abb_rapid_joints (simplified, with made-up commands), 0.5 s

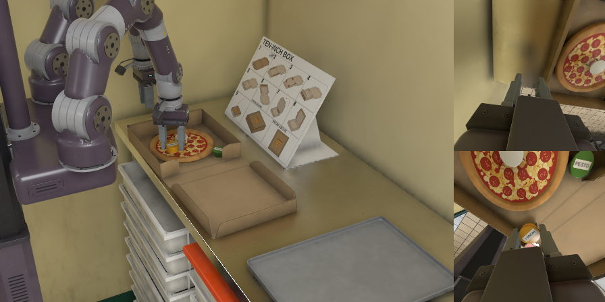R joints -39 25 34 96 -1 26 -17, 346 41 975, 0 -2 -100, 84 -54 0, 42. L joints 24 37 1 125 1 17 -22, 365 327 990, 0 -1 -100, 6 -100 1, 33. Torso joints 810. Base. Camera -142 -1357 1788, 37 79 -49, 90 -43 0
T_ROB_R: MoveAbsJ [-39.0,24.9,34.0,95.9,-1.1,25.8,-17.0], v10, fine, tool0;
T_ROB_R: g_MoveTo 41.6;
T_ROB_L: MoveAbsJ [24.5,36.9,1.3,124.6,1.1,17.3,-22.2], v10, fine, tool0;
T_ROB_L: g_MoveTo 32.7;
Set_torso [809.9];
Set_base [0.0,0.0,0.0];

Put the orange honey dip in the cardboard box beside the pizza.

T_ROB_R: MoveAbsJ [-39.7,27.4,34.6,94.2,-0.3,23.6,-17.1], v40, fine, tool0;
T_ROB_R: g_MoveTo 35.6;
T_ROB_L: MoveAbsJ [24.5,37.0,1.3,124.4,1.3,17.5,-22.5], v10, fine, tool0;
Set_base [0.0,0.2,0.0];
